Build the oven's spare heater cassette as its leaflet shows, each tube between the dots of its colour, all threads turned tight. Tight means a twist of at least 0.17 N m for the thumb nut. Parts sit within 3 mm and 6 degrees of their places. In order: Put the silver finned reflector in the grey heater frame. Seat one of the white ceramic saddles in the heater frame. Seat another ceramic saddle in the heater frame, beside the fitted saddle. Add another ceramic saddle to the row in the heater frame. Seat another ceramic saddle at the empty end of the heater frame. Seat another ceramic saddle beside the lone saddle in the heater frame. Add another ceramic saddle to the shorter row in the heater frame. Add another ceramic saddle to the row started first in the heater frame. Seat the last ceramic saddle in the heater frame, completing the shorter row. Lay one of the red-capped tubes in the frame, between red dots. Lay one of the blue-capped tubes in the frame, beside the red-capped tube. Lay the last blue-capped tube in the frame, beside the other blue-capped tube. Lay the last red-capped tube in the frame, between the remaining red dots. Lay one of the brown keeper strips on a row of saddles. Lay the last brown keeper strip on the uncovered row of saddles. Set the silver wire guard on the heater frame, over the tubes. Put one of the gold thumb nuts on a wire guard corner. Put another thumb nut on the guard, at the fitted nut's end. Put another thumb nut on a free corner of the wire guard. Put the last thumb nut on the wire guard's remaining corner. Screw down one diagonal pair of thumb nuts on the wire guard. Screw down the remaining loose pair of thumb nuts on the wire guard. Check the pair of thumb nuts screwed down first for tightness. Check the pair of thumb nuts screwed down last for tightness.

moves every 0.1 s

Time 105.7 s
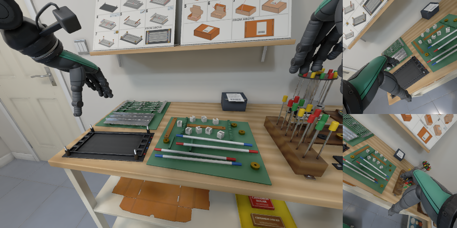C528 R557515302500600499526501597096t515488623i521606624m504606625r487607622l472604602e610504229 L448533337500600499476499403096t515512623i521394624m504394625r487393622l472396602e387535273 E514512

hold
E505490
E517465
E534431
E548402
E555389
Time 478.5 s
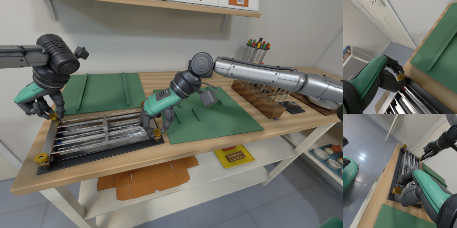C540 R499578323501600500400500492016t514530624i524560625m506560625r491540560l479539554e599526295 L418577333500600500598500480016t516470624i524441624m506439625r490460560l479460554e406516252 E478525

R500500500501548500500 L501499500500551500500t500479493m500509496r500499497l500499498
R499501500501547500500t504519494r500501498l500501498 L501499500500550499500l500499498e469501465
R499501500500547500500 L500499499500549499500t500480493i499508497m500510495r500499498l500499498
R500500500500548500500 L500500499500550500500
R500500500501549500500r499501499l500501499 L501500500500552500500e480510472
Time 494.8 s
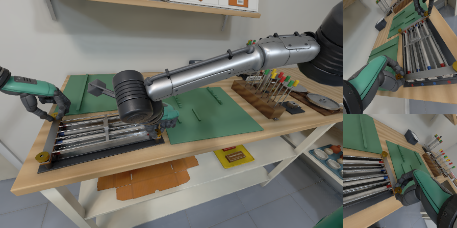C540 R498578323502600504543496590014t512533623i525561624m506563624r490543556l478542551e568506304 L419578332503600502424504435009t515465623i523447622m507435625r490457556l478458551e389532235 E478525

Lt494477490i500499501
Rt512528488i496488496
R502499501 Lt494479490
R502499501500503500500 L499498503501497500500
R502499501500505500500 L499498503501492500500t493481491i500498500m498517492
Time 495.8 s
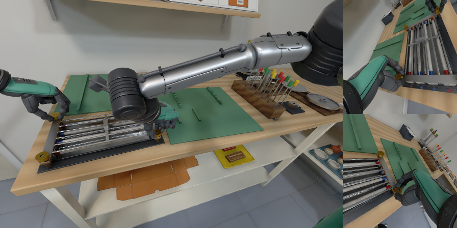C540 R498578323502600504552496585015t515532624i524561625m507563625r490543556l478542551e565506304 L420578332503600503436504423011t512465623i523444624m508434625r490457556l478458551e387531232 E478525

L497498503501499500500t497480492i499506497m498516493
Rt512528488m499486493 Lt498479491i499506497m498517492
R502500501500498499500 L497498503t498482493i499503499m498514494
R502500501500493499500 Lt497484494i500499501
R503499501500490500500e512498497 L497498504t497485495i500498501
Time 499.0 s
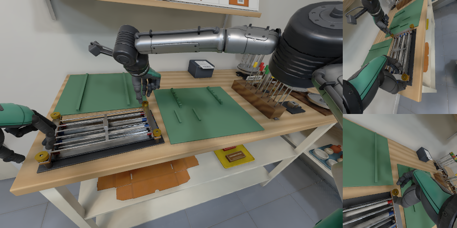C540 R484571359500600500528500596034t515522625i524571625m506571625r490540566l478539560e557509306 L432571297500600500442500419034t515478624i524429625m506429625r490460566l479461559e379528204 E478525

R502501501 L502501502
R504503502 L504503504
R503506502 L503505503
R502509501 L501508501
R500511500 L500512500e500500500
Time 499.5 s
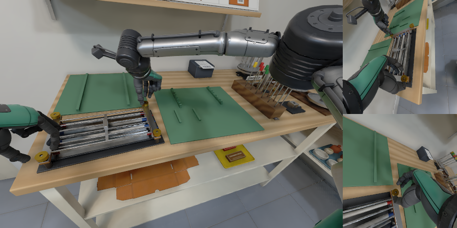C540 R485574360500600500528500596034t515522625i524571625m506571625r490540566l478539560e558510306 L433573298500600500442500419034t515478624i524429625m506429625r490460566l479461559e379528205 E478525

R500512500 L500513499e500500499
R500509500 L500508500
L500503500
hold
Rt500502500i500498500m500498500 Lt500498500i500502500m500502500
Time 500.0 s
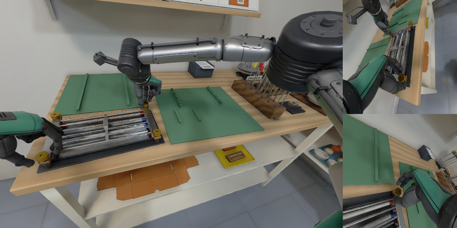C540 R485577360500600500528500596034t515522625i524571625m506571625r490540566l478539560e557512307 L433577298500600500442500419034t515478624i524429625m506429625r490460566l479461559e379529205 E478525

Rt500506499r500500499 Lt501496499i499500500r500500499
Rt500502500r500501500 Lt501491499i499503500m500504499r500500498l500500499
Rr500501500 Lt500499500i500499500m500501500r500500499l500500501
Rr500500501 Lt500497500i500502500m500502500l500500499
Rt500499500 Lt500503501i500500501m500499501r500500501l500500501
Lm500499500
Lt500503500
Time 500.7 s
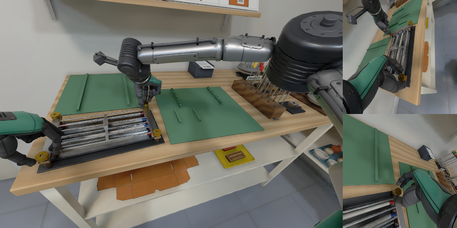C540 R485577360500600500528500596030t515524625i524569625m506569625r490540567l478539560e557512307 L433577298500600500442500419029t515475625i523431626m506431625r490460566l479461559e379529205 E478525

Rr500500499
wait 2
R500500498502500500500t500504500i500497500m500497500 L500500499502500499500t500497500i500505499m500502500
R501500497503500500500t500509500i500492500m500492500 L500500498503500498500t500491500i500507499m500508500
R501499497503500499500t500505500i500496500m500497500 L499500498503500498500t500488500m500511500
R500499499502500499500t501510498i500496499m500496499r500500499l501500499 Lt500493500i500505500m500505500
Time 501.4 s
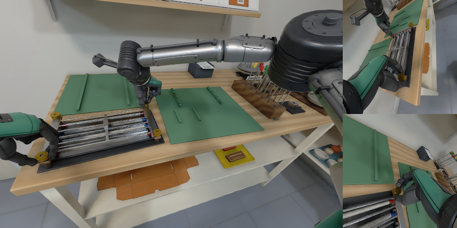C540 R486577359501600504528496596020t515529625i524564626m506564625r490540566l478539560e558511307 L433577298502600503442504419018t515470625i523437625m506437626r490460566l479461560e379530203 E478525

Rt502519493i499493497m500493496r500500497l501500497 Lt500502500i500504501m500500499
R500500500t503529488i498487495m499487494 L501500500i500504500m500500499
Rt504529487i498487495r500500497 Lt500492498i500502499m500505498
Rt504529487i498485495m499487494r500500497l500500498 Lt502479494i499507497m499511497r500500498l500500498
Rm500488495l501500498 Lt502473491i498509496m499513495r500500497l501500497
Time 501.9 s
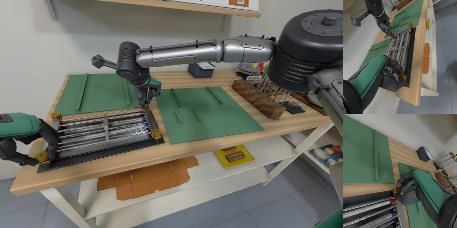C540 R485578359502600504527496596015t514533623i524563624m505562624r490540562l479539556e558511307 L433577297502600503442504419016t515469625i524440625m506437625r490460565l478461559e379530203 E478525

R501498501500501500500r500500497l501501498 Lt502476491
R501498501500507500500m500487495r500500497l500501498 L500499500500504500500t502477492r500500497l501499497
R500499501501514500500 L500499501500509500500r500500497
R500499501501518500500t505529488r500501497l500500498 L500499501500511500500t502477492m500513495l500500498
R500498501500518500500e480499499 L500499500500511500500t501476491i499510497r500500497l500500498
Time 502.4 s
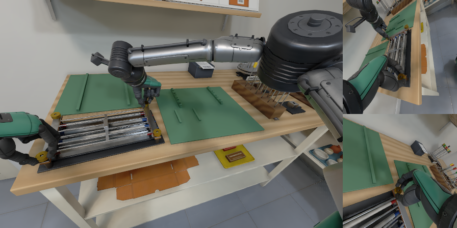C540 R485578359502600504545495589015t512532623i524562625m506563625r491540558l479540553e553512307 L433577297503600503433504426015t517469625i523440625m506438625r490460561l479460555e379530204 E478525

R501498501500518500500t508529488m500487494l500501498 L500500500500512500500t500474490i499511496m500513494l500500498
R501498500500518500500 L500500500500512499500i499510496r500499497l500499498
R501499500500518500500t510529488i497488496r499501499 L500500500500512499500t498474490l500499498
R500499500500517500500 L501499499500511500500r500499498l500499498
R500498500500511500500 L501499499
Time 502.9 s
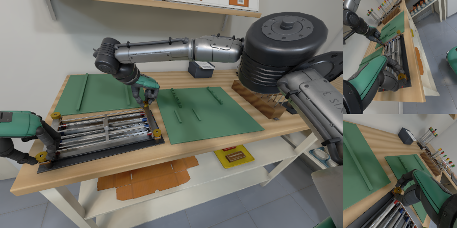C540 R485578359503600503569496572015t510532623i524561625m507563625r490542556l478541551e544513307 L433577297504600503419504441014t518469624i524440625m507438625r490459557l478459552e379531207 E478525

Rt512528489r500502499l500501499 L501499500500503500500t497475491m499512495r500499499l500499499
hold
hold
Lt496475491r499499499
Rt513527489m499487494
R501498500t514527489i498489496
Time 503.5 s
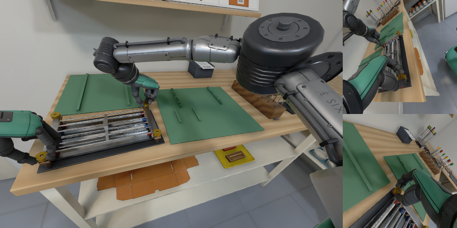C540 R485578359503600503570496571015t510532623i524561625m507563625r490543556l478542551e543514307 L433577297504600503419505442014t518469625i524440625m506439625r490458556l478458551e379531207 E478525

Lt495476491i498509497m499511495r500499500
R501497500
hold
hold
R501498501501506500500 L500500500500506500500
R501498501501510500500t513528488i497488495 L500500500500511500500t494477491i499509497
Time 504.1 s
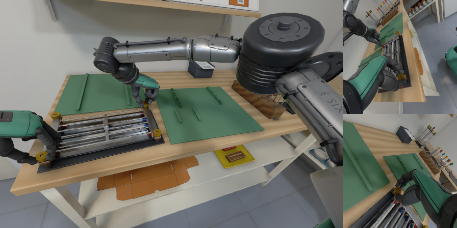C540 R486578359503600503572495570016t512531624i524562625m506563625r490543556l478542551e543514307 L433577297504600503417504444014t518468625i523440625m506438625r490457556l478458551e379531208 E478525

R500498501500508500500 L500500500500510500500
hold
R501498500
R502498499500501500500t502527489i498488496m499486493
R501498499500502500500t501527489m499485493 L501499500500501500500t493477491i498508497m500512495
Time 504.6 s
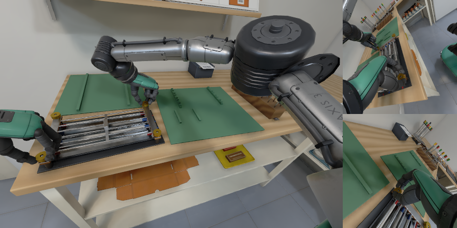C540 R485578359503600503576496565013t522533623i523561624m506563625r490543556l478542551e541515306 L433577297504600502413505451014t518468624i524440625m505438625r490457556l478458551e379531209 E478525

R501498499500506500500t500527489 L501500500500505500500
R501498499500509500500 L500500500500508500500
R502498499500507500500t500527488 L500499500500507500500
Lt492476490
Rt500527489
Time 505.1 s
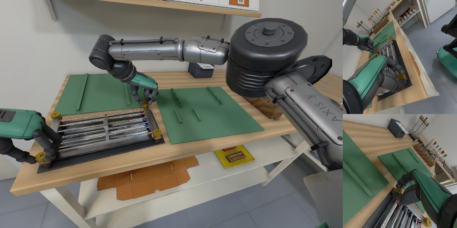C540 R485577359503600502581496558014t520533624i523561624m506563625r490543556l478542551e539516306 L433577297504600502409505459014t517468624i524440625m505438625r490457556l478458551e380532211 E478525

hold
R502498498500502499500 L501500501500501500500
R502498498500506499500t500526489i499490496m500485493 L501500501500505500500e501497505
R501498499500510500500 L500500501501509500500
R501499499500508500500t499525489 Lt491476490m501513494
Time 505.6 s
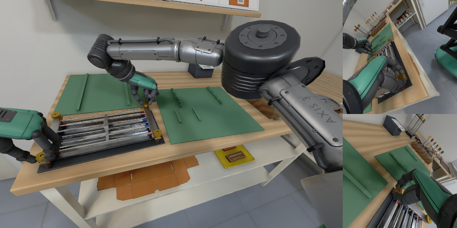C540 R485577359503600502586496551014t518533624i523560624m507564625r490543556l478542551e537517306 L433577297505600502406505466014t517468624i524440625m505438625r490457556l478458551e380531213 E478525

L501499501500503500500
L501499501
hold
R501498499500499500500
R501498499500495500500e505493499 L501499501500495501500
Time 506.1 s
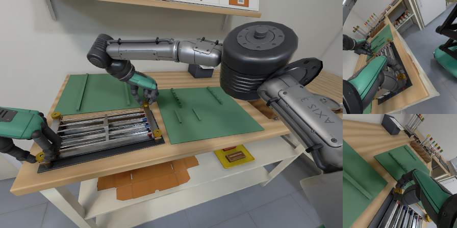C540 R485577359504600502586496551014t517533624i523560624m507564625r490543556l478542551e536517306 L433577297505600501406505466014t517468624i524441624m507438625r490457556l478458551e380531213 E478525

R501498498500490500500 L501499501500490501500
R502498498500487500500 L500499501501487500500
R502498499499488500500t499520493i499493498m499488494 L500499501501487500500t496482494i499505499m499510496
R502498500498492501500t498507498i499497499m500496498 L501499502500492502500t498493499i500502500m499504499
R501498501498497502500t498499500i500500499m500501500 L501499503499497503500t502501500i500499500m500501500
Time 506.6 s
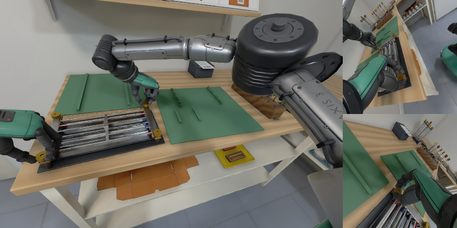C540 R486577359502600502576497565015t519532624i524561625m506563625r490543556l478542551e541514307 L433577297502600501413503450016t515470625i524441625m507437626r490457556l478458551e379531210 E478525

R501498501498499502500t498499500i500501500m500502501 L501499503499499503500t502501500i500498500m500499500
Rt498499499i500502500m500503500 Lt501501500i500497500m500498500
R501500500499500501500t499499499i500503500m500503500 L500499500499500501500t499501499i500497500m500497500
Rt499495500i500505501m500505500r500499501l500499501 Lt499504499i500494500m500494500r500501501l500501501
Rt498494500i500505501m500503500r500499502l501497503 Lt498504499i500494500r500502504l500500503
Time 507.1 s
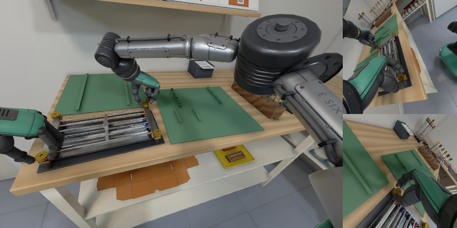C540 R486577360500600500576500565024t518527624i524565625m507568625r490543556l478542551e542514307 L433577298500600500413500450025t517474624i524436625m507433626r490458557l478458552e380530211 E478525

Rt497494501i500505501m500502500r500498506l500499504 L500500500i500495501r500501503l500501504
Rt498498500r500499504l501498504 Lt499501500i500497501m499499500r500501507l501502506
Rr500498507l501499505
Rt500501500i500501500r500499505l501499504 Li500499500l500501502
Rr500499505l500500504 Lr500500502l500500502
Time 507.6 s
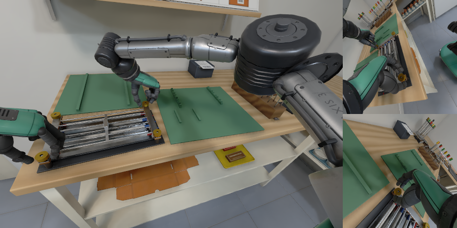C540 R486577359500600500576500565030t515524624i524569625m507569625r490540564l479539558e542514307 L433577298500600500413500450030t516476624i524431626m506431626r490459564l478460558e380530211 E478525

Rr500500502l500500502 Lr500500502
hold
hold
R500500499 Ll501501501
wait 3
R501500500t500497500i500504500m500504500 L500500501t499503500i500496500m500496500
R501500499500499500500
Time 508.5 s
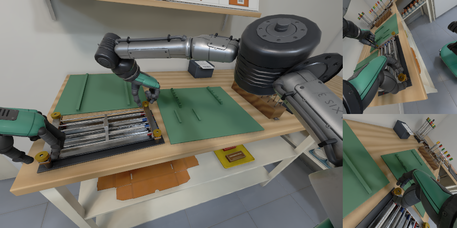C540 R486577359500600500576500565033t515523624i524571625m507571625r490540566l479539559e542514307 L433577298500600500413500450033t515477624i524429626m506429626r490459566l479461560e380530211 E478525

R501500499
R501499500500496500500 Lt500501500
R500499500500478500500
R500499500500461500500t500503500i500498500m500497500e536490501
R501499499500463500500i500499500m500498500 L501499500
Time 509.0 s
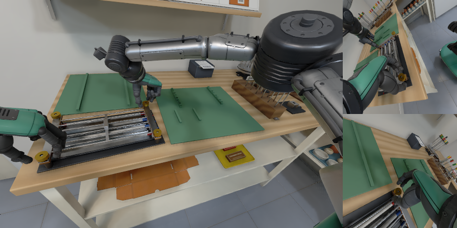C540 R486577359500600500547500588035t515522624i524572625m507572625r490540566l479539559e550512307 L433577298500600500413500450037t515479624i524427626m506427626r490459566l479461560e380530211 E478525

R501500499500476500500t500510499i500496500m500496499r500500498l500500499
R499501500500488501500t499500500i500501500m500499500r500500501l500500501
R499501500t500506499i500496499m500496499r500500499l500500499
R500501500500499500500t500497501i500499500m500500501r500500501l500500501
hold
hold
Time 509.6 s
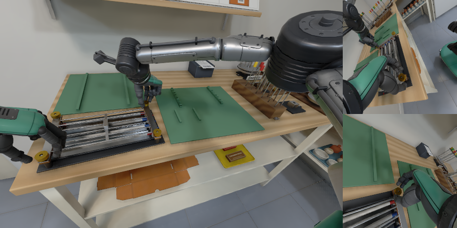C540 R486577359500600500533500594030t515525625i524569625m507569626r490540566l478539560e557512307 L433577298500600500413500450037t515479624i524427626m506427626r490459566l479461560e380530211 E478525

hold
R501499499502500500500t500504500i500498500m500497500 L500500499501500498500t500497500i500503500m500504500
R501499498503500499500t500506500i500492500m500491500 L500500499502500497500t500492500i500509500m500509500
R501499498503500499500t500506500i500489500m500489500 L500500499502500497500t500488500i500513500m500513500
R500500498502500499500t500501500i500495500m500494500 L500500499t500498500i499502500m500502499
Rt500502499m500498499 Lt501489497i499504498m500504497r500500498l500499498
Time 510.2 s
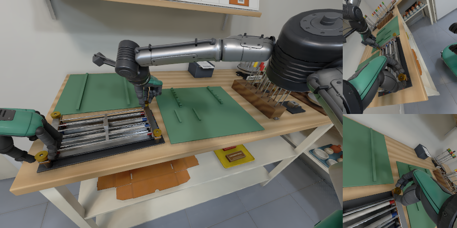C540 R486577359501600504533496594019t515528625i524562626m507562626r490540566l478539560e557511307 L433577298503600502414504450021t515473625i524437626m506437626r490459566l479461560e379531210 E478525

Rt501514496i499495498m499494497r500500499l501500499 Lt502479493i498506497m500506496r500500497l500500497
Rt502525491i498489496m499489494r500500497l501500497 Lt503472490i498512496m499511495l501500497
R500499500t503528489i498487495m499486493 Lt503472489m499510496r500500497l501500497
Ri498486495r500500497 Lt503471488i499512496m499513495r500500497
R500499501500501500500t503527490m500486494r500500497l501501497 Ll500500498
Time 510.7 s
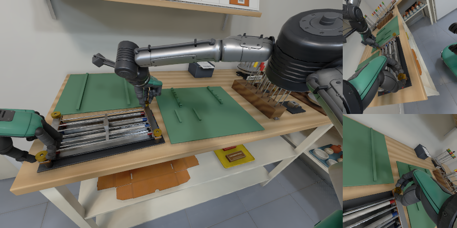C540 R486577359502600504533496594015t515531624i524562625m506561625r490540563l479539557e557511307 L433577297503600502414504450015t516469623i523439624m505438623r490460562l479461556e379531210 E478525

R500499500500507500500t503527489 Lr500500497l500500498
R500499500500514500500t503529488i497486495m499485493r500500497 Ll500500498
R500499500500518500500r500500497l500500498 Lt502473489i498509497m500511495r500499497l500499498
R500499500500518500500t505527489i497487495m499486493l500500498e480500499 Lt502474490m500511496r500499497l500499498
R501499500501518500500 Lt501476491i499508497m500510496
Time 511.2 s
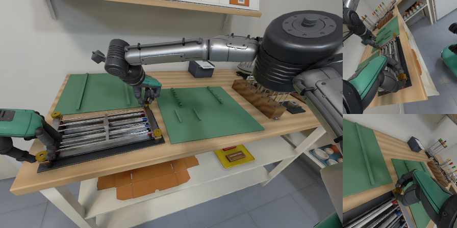C540 R486578359503600503553496585014t512532624i525561625m505562625r491540559l479540553e550512307 L433577297503600502414504450015t516469624i523440624m506439624r490459558l479460553e380531210 E478525

R501499499501517500500t508525491i497488496r499501498l500501498 Lt501477491r499499498l500499498
R501499499500511500500 Lt501478492m500509496
Rt509524491i497488496m499487494 Li499507498r499499499l500499499
Rt510523492i497489496r500501499l500501499 Lt501479492r500498499
Rr500502499
R500499500500502500500t510522492
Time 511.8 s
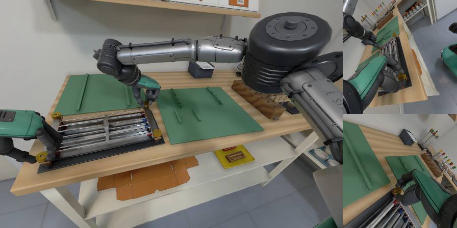C540 R486578359503600503565495575015t511532624i524561625m507561625r490541556l478541551e546513307 L433578298503600502414504450016t516470624i524440624m506439624r490457556l478459551e379531210 E478525

R500499500500507500500t510522492m499488495
R500499500500512500500t511522492 Lt501477492
R500499500500510500500t511523492
Rt512523492m499487494
hold
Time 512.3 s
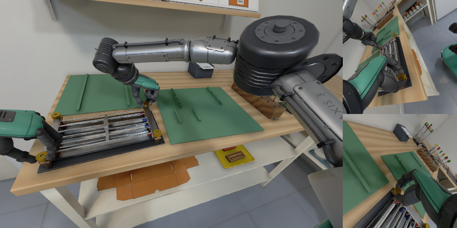C540 R486578359504600503574495567015t511532624i524561625m507562626r490542556l478542551e542515307 L433578298503600502414504450016t516470624i524440624m506439624r490457556l478459551e379531210 E478525

hold
R500499500500507501500
R500499500500512501500t514523492
R500499500500509500500
hold
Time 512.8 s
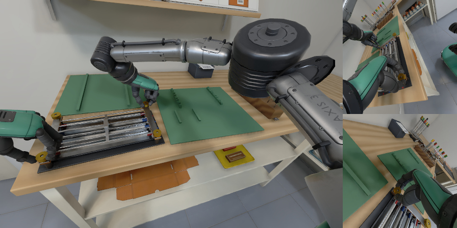C540 R486578359504600502580496559015t511532624i524561625m507562625r490542556l478542551e540516307 L433578298503600502414504450016t516470624i524440624m506439624r490457556l478459551e379531210 E478525

hold
R499499500500506500500t515523492i498488496
R499499500500510500500
R499499501500508500500
Rt515522492i497486495m499491496
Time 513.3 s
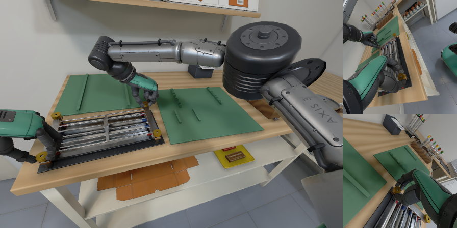C540 R486578358504600502585495552014t511532624i525562625m506559625r490542556l478542551e537517307 L433578298503600502414504450016t516470624i524440624m506439624r490457556l478459551e379531210 E478525

hold
Rt514520492
R499499501501502501500t514520493m500493497
R499499502501506501500
R499499502500509500500
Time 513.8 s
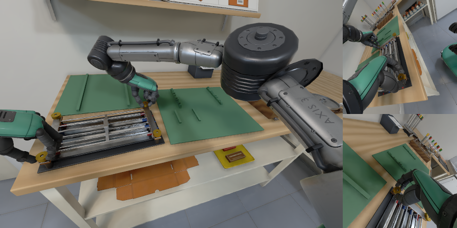C540 R486578359504600502588496548013t511532624i525562625m505559625r490542556l478542551e536517307 L432578298503600502414504450016t516470624i524440624m506439624r490457556l478459551e379531210 E478525

R499499502500507500500
hold
hold
R499499501500496500500e502495499
R499499501500491500500e507493500
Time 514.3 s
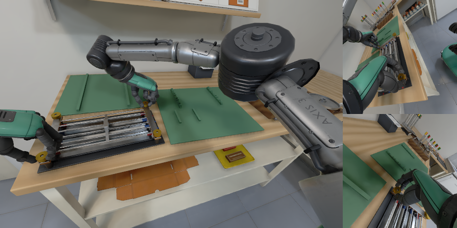C540 R486578358504600502588495548013t511532624i525562625m505559625r490542556l478542551e535518306 L433577298503600502414504450016t516470624i524440624m506439624r490457556l478459551e379531210 E478525

R500499501500488500500
R500499502500488501500t511515495i497489496m500495497 Lt500483495i499505498m500507497
R500499502499492503500t503505499i499496499m500498499 L502500501499501502500t500494498i500502499m500502499
R499499502498498504500t498500500i500501500m500501500 L502500501498501504500t500501500i500499500m500499500
R499499502t498499500m500502501 Lt500501500i500498500
